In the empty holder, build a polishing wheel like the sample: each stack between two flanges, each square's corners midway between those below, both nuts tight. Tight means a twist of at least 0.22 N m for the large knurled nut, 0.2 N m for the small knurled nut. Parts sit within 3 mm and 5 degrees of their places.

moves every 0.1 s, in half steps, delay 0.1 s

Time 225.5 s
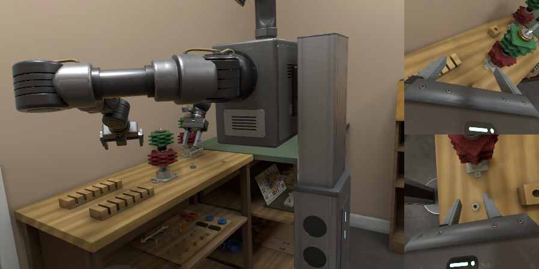C511 R484585590472582450413500549049e560501638 L429560524485562577598500519110e420502411

R504550502
R500528500
R500514500
R500506500
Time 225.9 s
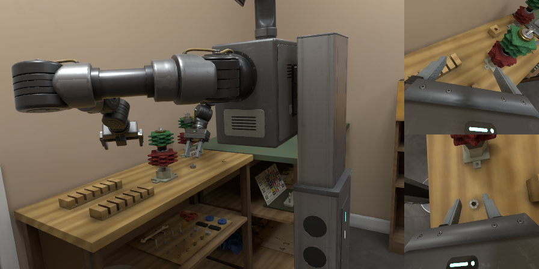C511 R485592590472582450413500549049e559505638 L429560524485562577598500519110e420502411

R500502500500498500500
hold
hold
R500522500
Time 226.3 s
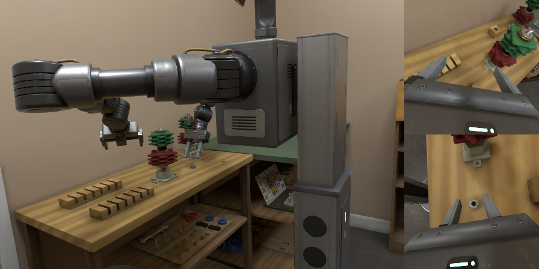C511 R485593590472582450413500548049e559506638 L429560524485562577598500519110e420502411

R501544498
R501546498e485518496
R498530499e491510496
R500518500
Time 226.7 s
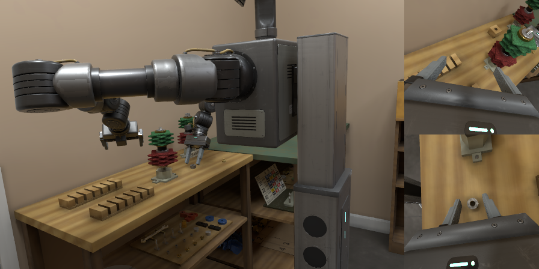C511 R484601590472582450412500548049e556509637 L429560524485562577598500519110e420502411

R501512498500500500472
hold
R500504500
hold
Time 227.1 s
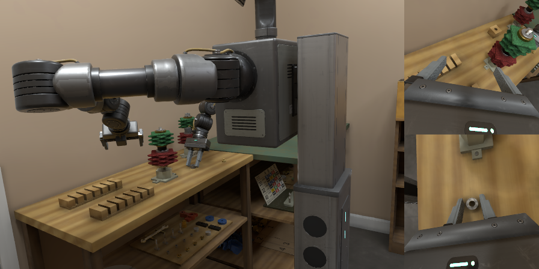C511 R484603590472582450412500548029e556511637 L429560524485562577598500519110e420502411

hold
hold
hold
R500486500
R501468498
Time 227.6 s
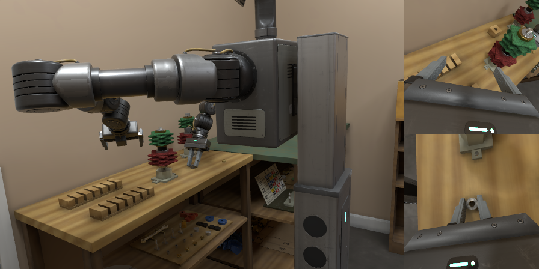C511 R485603590472582450412500548026e556511637 L429560524485562577598500519110e420502411

R494438493
R488412486
R478394480
R470390469501496498500
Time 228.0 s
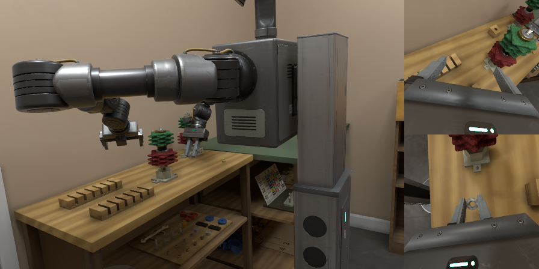C511 R482585588472582450413500549026e557501638 L429560524485562577598500519110e420502411

R464390463501484498500
R460394457503474499500e443424471
R455396452503470499500
R453402447501468498500
